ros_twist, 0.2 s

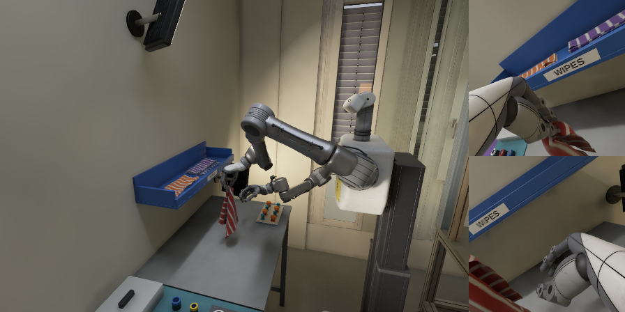R 604 -120 189, 46 80 -40, 87 -50 0, 21, tips 16 33 134, 25 71 135, 6 71 135, -12 71 131. L 655 13 313, 19 8 -98, -89 -42 -21, 0, tips 16 -38 136, 26 -52 135, 6 -54 137, -11 -51 131. Base. Camera 216 1178 831, 31 -91 -28, -95 -32 -1

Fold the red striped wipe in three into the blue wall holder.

right_twist: {linear: {x: -0.002, y: -0.008, z: 0.118}, angular: {x: 0.05, y: -0.03, z: 0.17}}
right_gripper: {position: 0.025}
right_thumb: {thumb_x: -0.003, thumb_y: -0.030, thumb_z: 0.004}
right_index: {index_x: -0.001, index_y: 0.008, index_z: 0.004}
right_middle: {middle_x: 0.000, middle_y: 0.000, middle_z: 0.000}
right_ring: {ring_x: 0.000, ring_y: 0.006, ring_z: 0.000}
left_twist: {linear: {x: -0.027, y: -0.009, z: 0.135}, angular: {x: 0.00, y: 0.00, z: 0.00}}
left_gripper: {position: 0.000}
left_thumb: {thumb_x: 0.000, thumb_y: 0.000, thumb_z: 0.000}
left_index: {index_x: 0.000, index_y: 0.000, index_z: 0.000}
left_middle: {middle_x: 0.000, middle_y: 0.000, middle_z: 0.000}
left_ring: {ring_x: 0.000, ring_y: 0.000, ring_z: 0.000}
cmd_vel: {linear: {x: 0.000, y: 0.000}, angular: {z: 0.00}}
